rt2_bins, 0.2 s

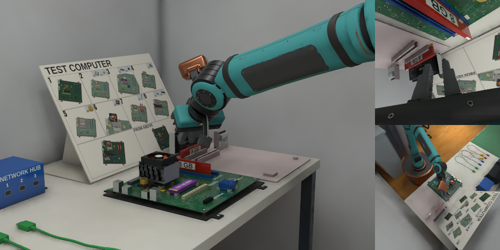R 832 158 82, 74 -6 -67, 9 100 0, 17. Camera -272 720 388, 87 -45 -22, -46 -89 -1

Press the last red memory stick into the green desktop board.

0 137 123 128 129 127 98 216
